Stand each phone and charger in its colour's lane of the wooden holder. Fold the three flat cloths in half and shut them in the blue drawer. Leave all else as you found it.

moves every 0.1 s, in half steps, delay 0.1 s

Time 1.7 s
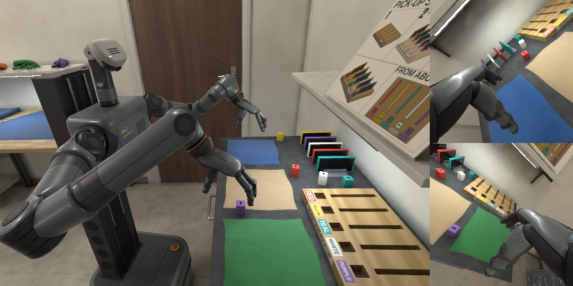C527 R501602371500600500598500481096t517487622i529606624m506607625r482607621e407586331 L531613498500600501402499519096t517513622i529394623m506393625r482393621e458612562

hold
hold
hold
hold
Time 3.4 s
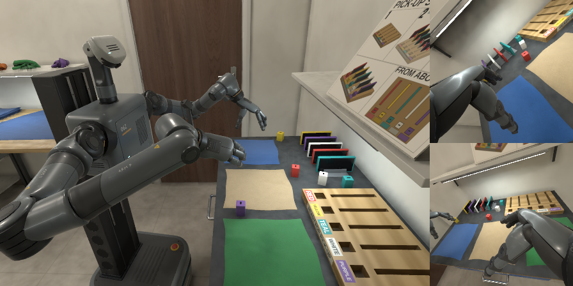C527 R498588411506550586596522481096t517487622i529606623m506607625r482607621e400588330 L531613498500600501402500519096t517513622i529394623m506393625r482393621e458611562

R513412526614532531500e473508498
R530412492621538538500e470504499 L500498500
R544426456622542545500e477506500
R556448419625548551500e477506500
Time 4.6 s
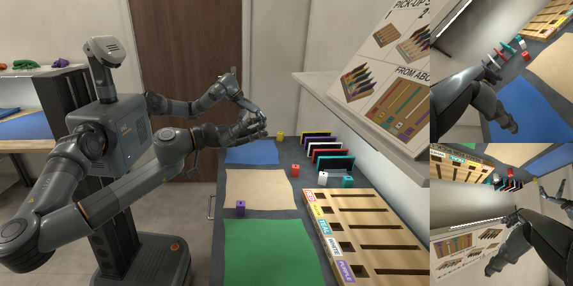C527 R520570385591467474539543581096t517487622i529606623m506607625r482607621e398601332 L531613498500600501402499519096t517513622i529394623m506393625r482393621e458612562

R495612520587514569500
R485618526577516570500
R474610533565518568500
R467594534551516560500
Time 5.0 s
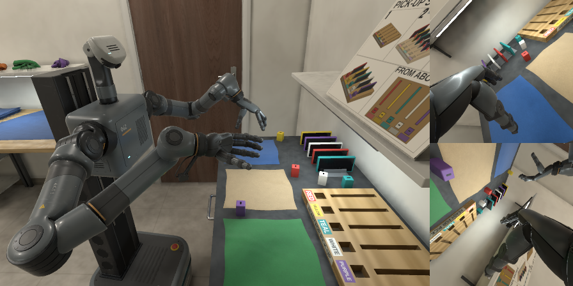C527 R517593389589526462536512592096t517487622i529606623m506607625r482607621e402605333 L531613498500600501402499519096t517513622i529394623m506393625r482393621e458612562

R464576535540514551500
R466562531532512541500
R472544525523508532500
R479528516513506521500
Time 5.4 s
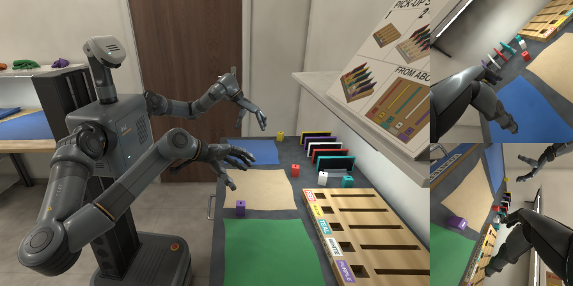C527 R508611397567567467544500590096t517487622i529606623m506607625r482607621e405608335 L531613498500600501402499519096t517513622i529394623m506393625r482393621e458612562

R489512507506504510500
R496504502502500504500
hold
R501500498500500500500
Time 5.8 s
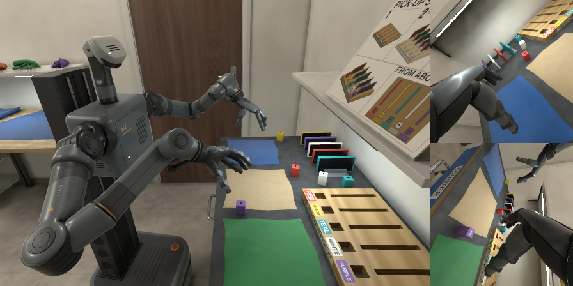C527 R507613398563571468545500589096t517487622i529606623m506607625r482607621e406608335 L531613498500600501402499519096t517513622i529394623m506393625r482393621e458612562

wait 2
Rr500495501
Rr502473499
Rr505441478
Rr504440453
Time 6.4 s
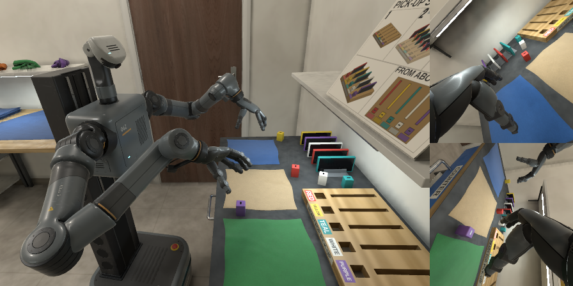C527 R507613398563571468545500589096t517487622i529606623m506607625r484590622e406608335 L531613498500600501402499519096t517513622i529394623m506393625r482393621e458612562

Rr502463448
hold
Rr500499490
Rr500500496
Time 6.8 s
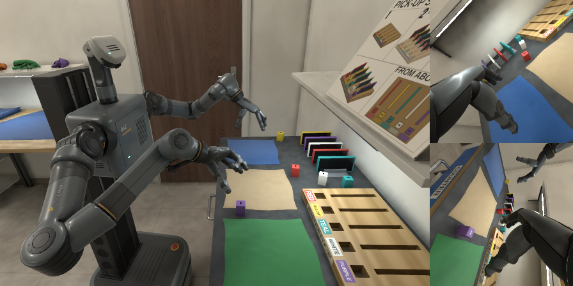C527 R507613398563571468545500589096t517487622i529606623m506607625r487540569e406608335 L531613498500600501402499519096t517513622i529394623m506393625r482393621e458612562

Rr500500498 B502500503
B511500512
R502500501 B526501529
R508502502 L506504501 B540502546
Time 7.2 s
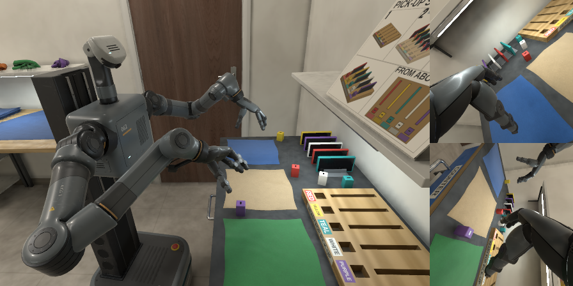C527 R510612400564570470543500590096t517487622i529606623m506607625r487540567e415608335 L532612500500600501401500517096t517513622i529394623m506393625r482393621e460612564

L509506505 B551503557
R507504504 B557503562
R501500503 B559503563
B555503560
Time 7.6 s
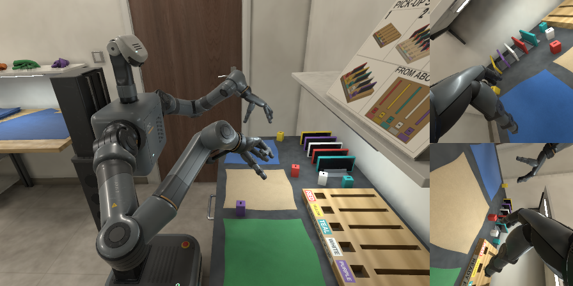C527 R542613421568571481527500596096t517487622i529606623m506607625r487540567e461608340 L546613523499600501400499500096t517513622i529394623m506393625r482393621e463612573

B547502552
B537502540
L497498498 B523501524
R493496496
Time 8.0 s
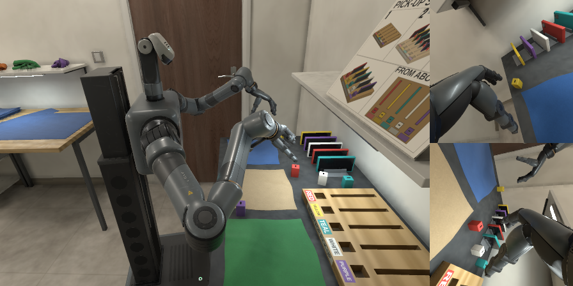C527 R565613442570571491513500599096t517487622i529606623m506607625r487540567e493608349 L554614544499600500401499485096t517513622i529394623m506393625r482393621e464612580

R492496493 L494494494
hold
hold
hold
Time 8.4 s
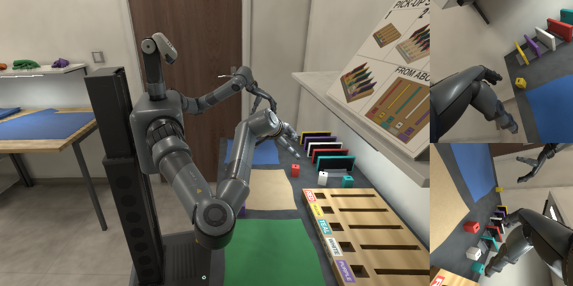C527 R565613441570571491512500599096t517487622i529606623m506607625r487540567e491608348 L554612543500600500401500485096t517513622i529394623m506393625r482393621e465612580

hold
hold
L498498499
hold
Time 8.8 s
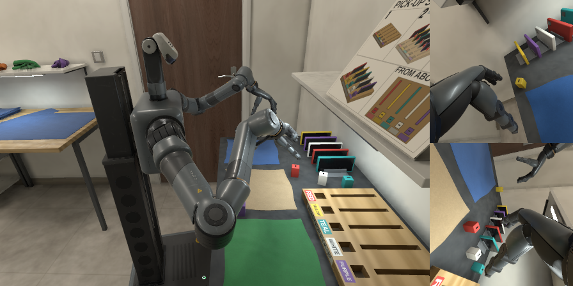C527 R565613442570571491512500599096t517487622i529606623m506607625r487540567e492608348 L554613544499600500401499485096t517513622i529394623m506393625r482393621e465612580

hold
R505502503t500504501i500497501m500496500
R511504504t500509502i499491501m500491500
R520508509500498500500t500511501i499489501m500488500
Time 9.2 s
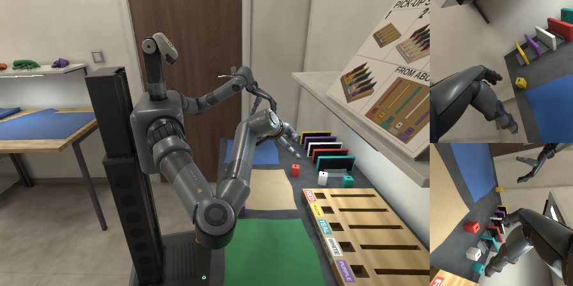C527 R566613442570571491512500599096t517489622i529604624m506605625r487540567e493608349 L555613544499600500401499485096t517513622i529394623m506393625r482393621e465612580

R528510512t500512501i499488500m500488500
R533512515500498500500t500512500i499489500m500488500
R536514514500498500500t500512500i499488500m500488500
R538514515500498500500t500512500i499488500m500488500
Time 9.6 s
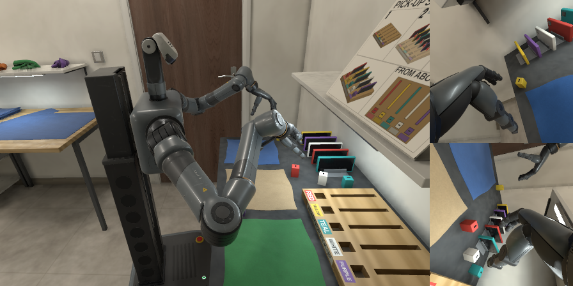C527 R572616445570571492511500599069t517504624i527589625m506590625r487540567e497610353 L555613544499600500401499485096t517513622i529394623m506393625r482393621e465612580

R539514516501496498500t500512500i499489500m500488500
R538516518t500511500i499489500m500488500
R539516516500498500500t500509500i500495500m500495500
R538514518500498500500t500502500i500496500m500495500
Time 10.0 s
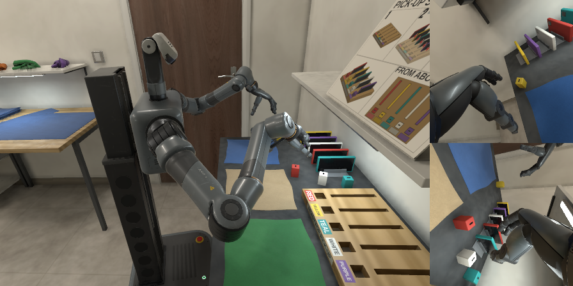C527 R581619449570571494509500600041t517517624i526575625m506575625r487540567e502612357 L555613544499600500401500485096t517513622i529394623m506393625r482393621e465612580

R538514518t500502500i500498500m500498500
R538514515500498500500i500497500
R534514513500496500500t500509499i500494499m500495499r500500498
R531512514t500502500i500499500m500499500r500500501
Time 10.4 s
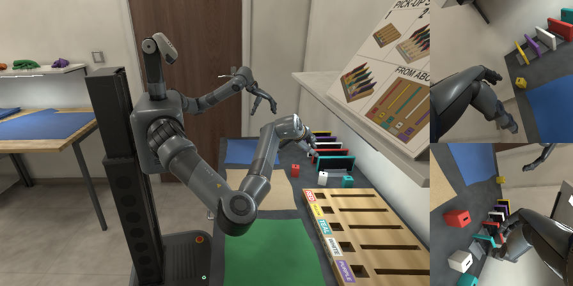C527 R589622452570571495507500600035t517520624i526572625m506572625r487540567e506612362 L555613544499600500401499485096t517513622i529394623m506393625r482393621e465612580

R527510513i500501500r500500501
R525510510500498500500t500497500m500502500r500500501
R523508509
R518508508i500501500m500501500
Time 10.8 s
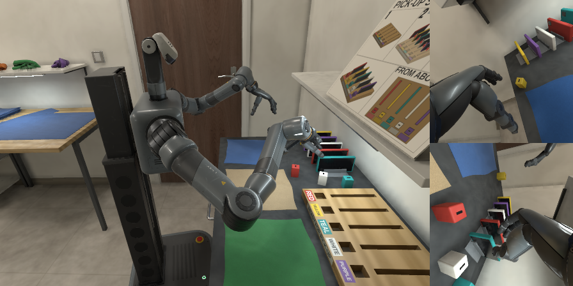C527 R595625455570571496506500600033t517522624i526572625m506572624r487540567e509613366 L555613544499600500401499485096t517513622i529394623m506393625r482393621e465612580

R515504506
R511502504
R508502502501498498500
hold
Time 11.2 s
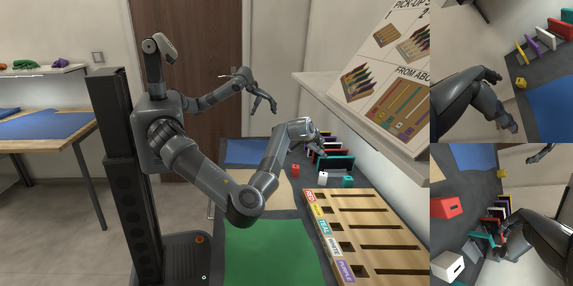C527 R598626456570571496505500600034t517522623i526572625m506572624r487540567e511613368 L555613544499600500401499485096t517513622i529394623m506393625r482393621e465612580

hold
hold
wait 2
R503504499
R505508499
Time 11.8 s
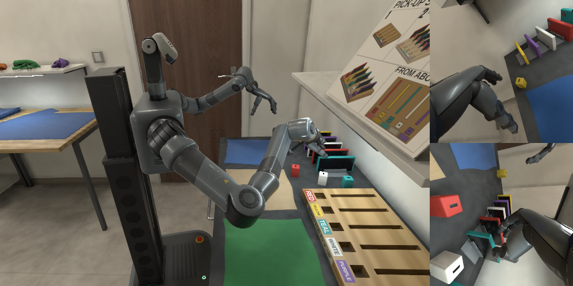C527 R598626456571570497505500600034t517522623i526572625m506572624r487540567e511613368 L555613544499600500401499485096t517513622i529394623m506393625r482393621e465612580

R507508500
R507508500
R507508500
R507508500
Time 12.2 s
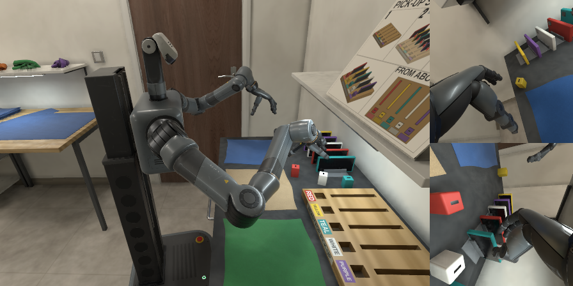C527 R600628456571570497505500600034t517522623i526572625m506572624r487540567e511613368 L555613544499600500401499485096t517513622i529394623m506393625r482393621e465612580

R509508501
R509508501
R507508500
R507508500
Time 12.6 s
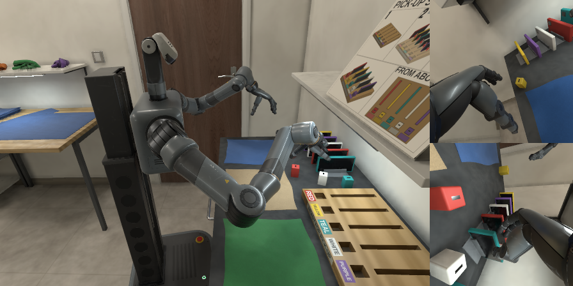C527 R602630456571571497505500600034t517522623i526572625m506572624r487540567e511614369 L555613544499600500401499485096t517513622i529394623m506393625r482393621e465612580

R507508500
R508508498
R508508498
R507508500
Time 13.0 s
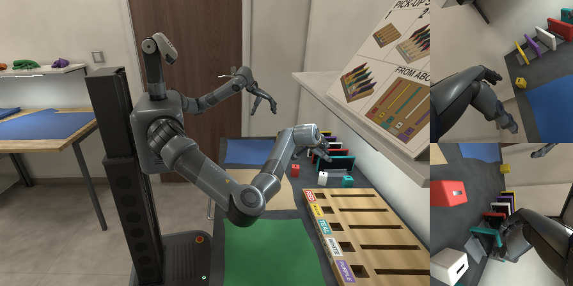C527 R603631456571571497505500600034t517522623i526572625m506572624r487540567e511614369 L555613544499600500401499485096t517513622i529394623m506393625r482393621e465612580

R507508500
R507508500499502502500
R507508500
R507508500500500500500
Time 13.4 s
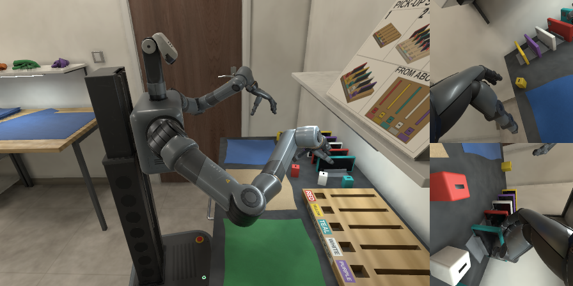C527 R605633456570571496505500600034t517522623i526572625m506572624r487540567e512615371 L555613544499600500401499485096t517513622i529394623m506393625r482393621e465612580

R507508500
R508508498
R508508498
R507508500
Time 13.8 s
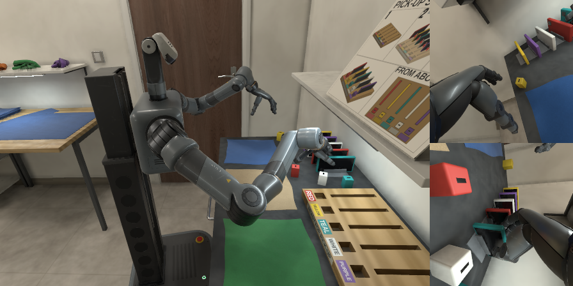C527 R607635455570571496505500600034t517522623i526572625m506572624r487540567e512615371 L555613544499600500401499485096t517513622i529394623m506393625r482393621e465612580

R507508500
R507506500
R505504499
hold
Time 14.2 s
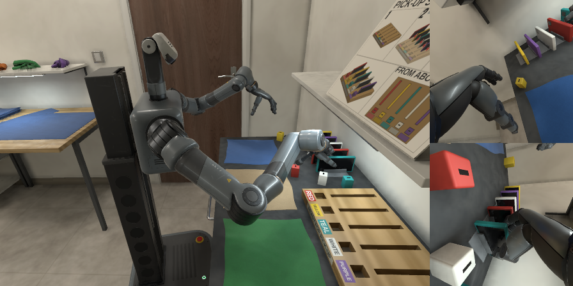C527 R608637455570571496505500600034t517522623i526572625m506572624r487540567e513615372 L555613544499600500401499485096t517513622i529394623m506393625r482393621e465612580

R500500500
hold
Ri500499500
Rt500505500i500495500m500495500
hold
Ri500495500m500495500
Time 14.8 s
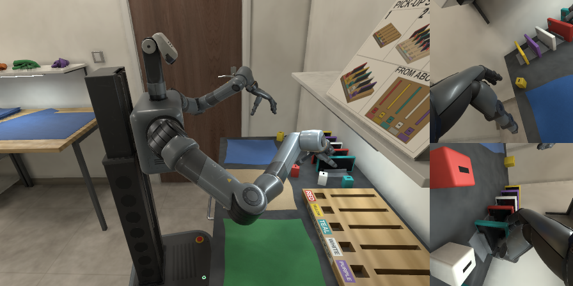C527 R608637455570571496505500600030t517524623i526570625m506570624r487540567e513615372 L555613544499600500401499485096t517513622i529394623m506393625r482393621e465612580

Rt500504500i500495500m500495500
Rt500503500i500495500m500495500
Rt500503500i500495500m500495500
Rt500503500i499495500m500495500
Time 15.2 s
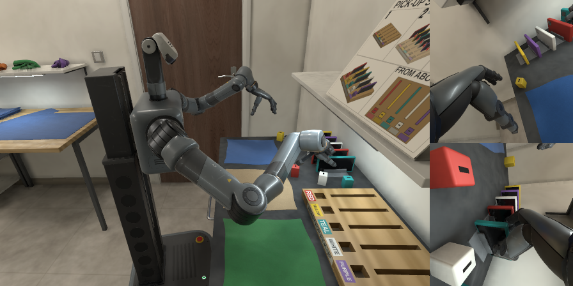C527 R608637455570571496505500600019t517528623i525564625m506564625r487540567e513615372 L555613544499600500401499485096t517513622i529394623m506393625r482393621e465612580

Rt500504500i499495500m500495500
Rt500504500i499494500m500495500
Rt500504500i499494500m500495500
Rt500499500m500495500
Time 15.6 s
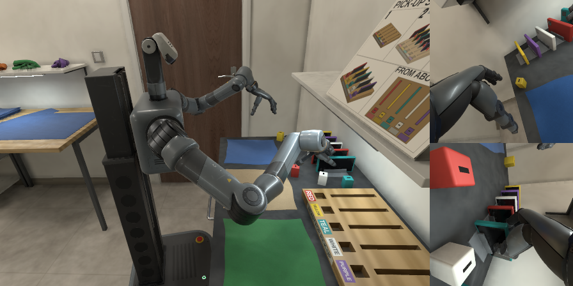C527 R608637455570571496505500600010t517532624i524558625m506558625r487540567e513615372 L555613544499600500401499485096t517513622i529394623m506393625r482393621e465612580

Rt500507498i500496498m500497498
Rt502520493i499491496m500492496r500500497
Rt504532486i499486493m500488492
Rt504533485i499484493m500487492r500500497
